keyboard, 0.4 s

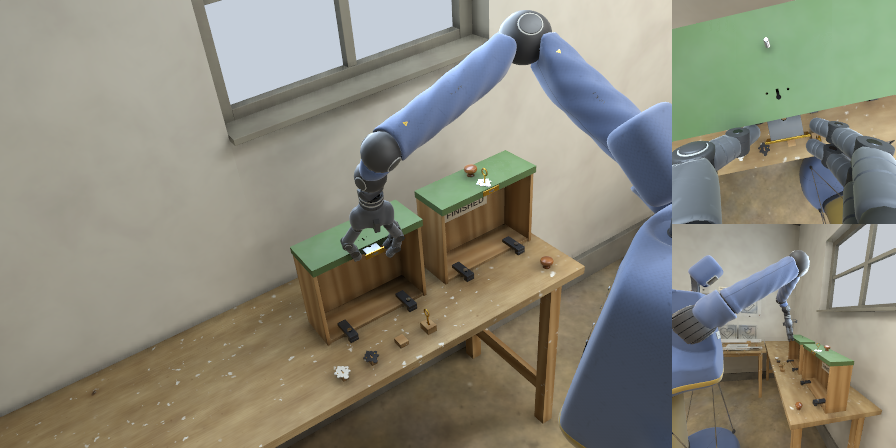R -51 992 1290, -8 98 21, 97 3 24, 63, tips 0 -43 176, 15 43 178, -15 41 178. Base. Camera 1268, -8 57 82, 99 15 0

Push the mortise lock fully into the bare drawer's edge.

> d7 s14 i1 q1 z5 thumb 0 -1 0
